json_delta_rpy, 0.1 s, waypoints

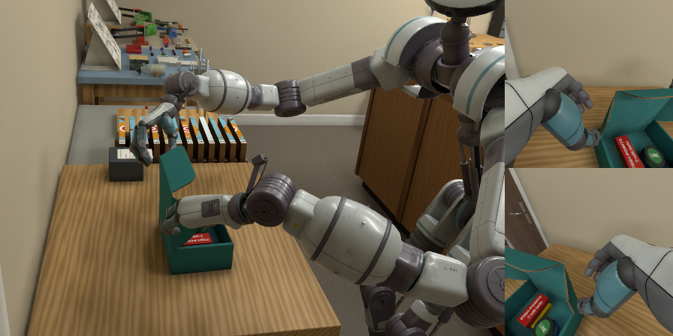R 835 -163 992, -14 62 -77, 97 25 2, 46, tips 21 24 153, 30 91 155, 6 91 155. L 792 182 988, 7 -67 -74, -100 -5 -4, 46, tips 21 -25 153, 30 -92 155, 6 -91 155. Base. Camera 949 1169 1610, -25 -87 -43, -97 24 9

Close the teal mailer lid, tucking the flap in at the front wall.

{"right": {"position": {"x": 17.4, "y": 4.0, "z": -2.0}, "rotation": {"roll": -4.5, "pitch": -0.3, "yaw": 10.3}, "thumb": {"thumb_x": 0.1, "thumb_y": -0.6, "thumb_z": -0.2}, "index": {"index_x": 0.1, "index_y": 0.9, "index_z": -0.6}, "middle": {"middle_x": -0.1, "middle_y": -0.1, "middle_z": 0.2}}, "left": {"position": {"x": 21.8, "y": 5.0, "z": 0.0}, "rotation": {"roll": 5.4, "pitch": 0.6, "yaw": -12.7}, "grip": 0.40, "thumb": {"thumb_x": 0.1, "thumb_y": 1.0, "thumb_z": 0.7}, "index": {"index_x": 0.1, "index_y": -0.8, "index_z": -0.8}}, "base": {"forward": 0.0, "left": -0.1, "turn_left": 0.0}}
